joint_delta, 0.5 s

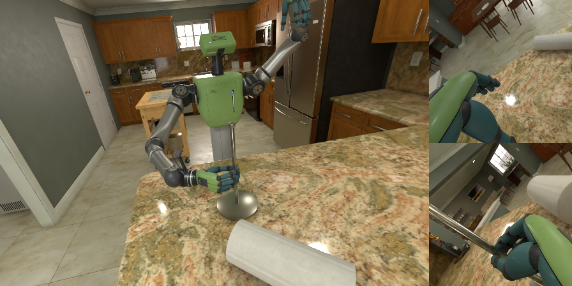R joints 49 34 -43 68 138 -49 5, 656 -108 1082, -24 97 0, 97 24 1, 6, tips 15 37 123, 19 57 125, 5 58 125, -12 59 122, -28 55 110. L joints 160 42 -100 83 111 -106 44, 395 239 1523, 0 0 -100, -100 -6 0, 96, tips 15 12 123, 21 -106 124, 4 -106 125, -13 -107 122, -28 -104 102. Camera 1229 -269 1483, -89 15 -44, 22 97 -10

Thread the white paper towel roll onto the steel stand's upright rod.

R505502496512495509516494t504530485i501483493m500491496r501495498l500500500 L501500500501500500500500
